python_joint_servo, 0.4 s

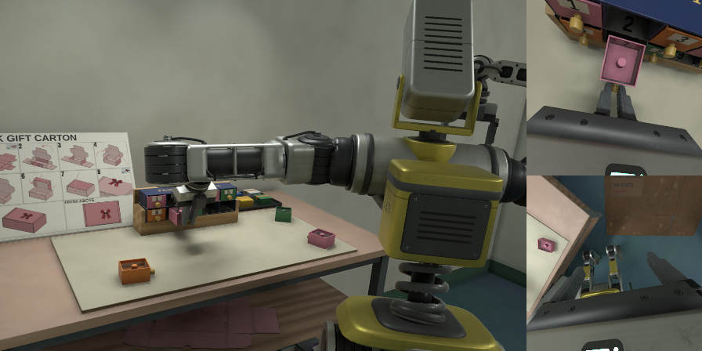R joints 147 46 -116 108 -49 96 -125, 352 -197 342, 0 0 -100, 0 -100 0, 110. L joints 95 116 -105 120 -113 65 -132, 288 536 71, 31 21 -93, 62 -79 2, 12. Torso joints 371. Base. Camera -832 280 490, 97 5 -23, 7 -99 9
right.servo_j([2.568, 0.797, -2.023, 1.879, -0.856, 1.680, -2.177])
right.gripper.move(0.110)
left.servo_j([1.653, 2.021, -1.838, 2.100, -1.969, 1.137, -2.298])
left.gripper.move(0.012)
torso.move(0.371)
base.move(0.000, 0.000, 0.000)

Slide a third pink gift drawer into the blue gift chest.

right.servo_j([2.566, 0.794, -2.024, 1.876, -0.856, 1.679, -2.178])
left.servo_j([1.653, 1.988, -1.839, 2.055, -1.954, 1.125, -2.309])
left.gripper.move(0.000)
